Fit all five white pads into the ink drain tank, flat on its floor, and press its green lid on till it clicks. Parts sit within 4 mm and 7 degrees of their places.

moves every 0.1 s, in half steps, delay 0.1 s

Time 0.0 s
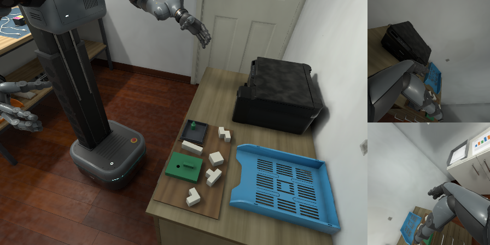C545 R411591355598515511508521403096t517487622i529606624m506607625r482607621e305594440 L518589472497509400408460499096t517513622i529394624m506393625r482393621e440590588

hold
B504500500
B515500500
B529500500
B542500499
B551500499
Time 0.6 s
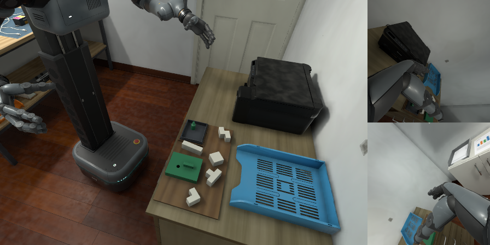C545 R417590351598515511508521403096t517487622i529606624m506607625r482607621e311594437 L524589468498508400408460499096t517513622i529394624m506393625r482393621e445590585

B557500499
B560500499
B559500498
B552500499
B543500499
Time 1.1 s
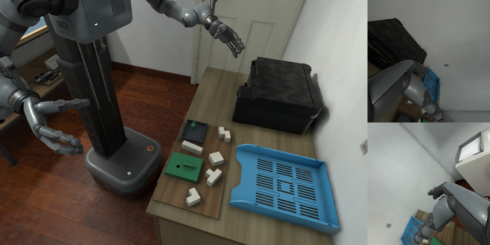C545 R445591335598515511507521403096t517487622i529606624m506607625r482607621e337594422 L553590452497509400408460499096t517513622i529394624m506393625r482393621e472590570

B532500499
B519500499
hold
hold
hold
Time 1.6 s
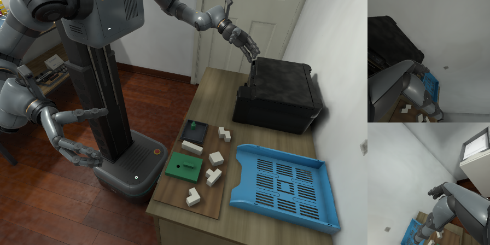C545 R455591329598515510507521403096t517487622i529606624m506607625r482607621e350594415 L563590446497509400408460500096t517513622i529394623m506393625r482393621e486590563

hold
hold
hold
Rm500495500r500499500
Rm500471496r502482501
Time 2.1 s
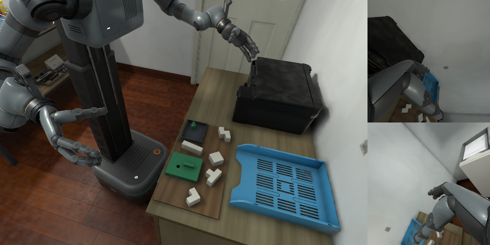C545 R455591330598515510507521403096t517487622i529606624m506607625r482607621e350594416 L563590446497509400408460499096t517513622i529394623m506393625r482393621e485590563

Rm500447478r504452490
Ri500499500m500446461r505438462
Rm500467456r503455450
Rm500488471r501481461
Rm500499489r500497479
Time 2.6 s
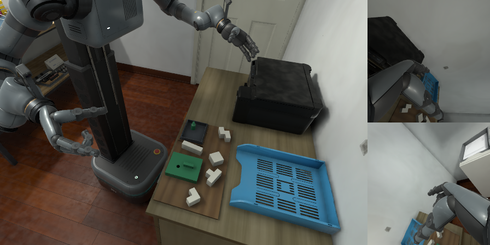C545 R455591330598515510507521403071t517487622i529605624m506545582r487541580e350594416 L563589446497509400408460499096t517513622i529394623m506393625r482393621e485590563

Rm500499496r500500492
Rr500500495
R504498500503500497500
R512494503513502485500e504506500
R525488506527504468500e509510500
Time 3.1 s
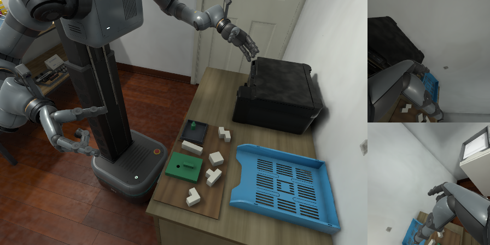C545 R455590330599512511507523403071t517487622i529605624m506544575r487541567e350594416 L563589446497509400408460499096t517513622i529394623m506393625r482393621e485590563

R534484506542508452500e516518501
R540486506558510440500e523524503
R546494503574512431500e527528501
R547510501588514424500e531530501
R548532500603514422500e537532503
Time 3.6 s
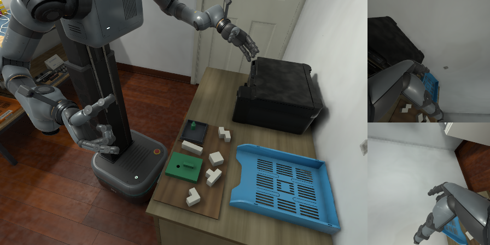C545 R465586331591459493523563426071t517487622i529605624m506544575r487541567e355599416 L563589446497509400408460499096t517513622i529394623m506393625r482393621e485590563

R556562507616514427500
R566590525624512434500
R577612548626510444500
R583624576625508456500
R585624604619504467500
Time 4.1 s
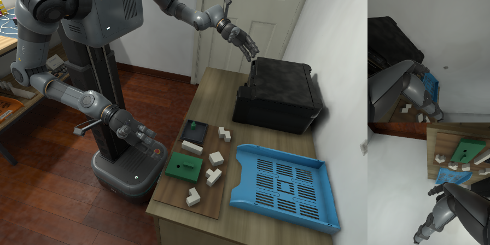C545 R482609336555460427566575508071t517487622i529605624m506544575r487541567e366608417 L563589446497509400408460499096t517513622i529394623m506393625r482393621e486590563

R581612623607500479500
R570592628592496490500
R554570618575494496500
R538548593555494499500
R521528561534496502500
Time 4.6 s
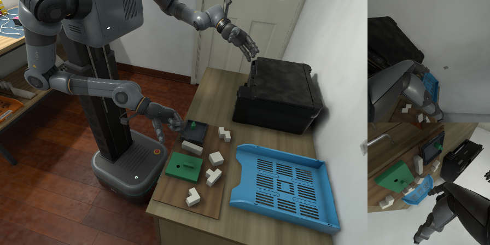C545 R500637368553525419574533558071t517487622i529605624m506544575r487541567e375613419 L563589446497509400408460499096t517513622i529394623m506393625r482393621e485590563

R508510527516498501500
hold
R499500498
hold
hold
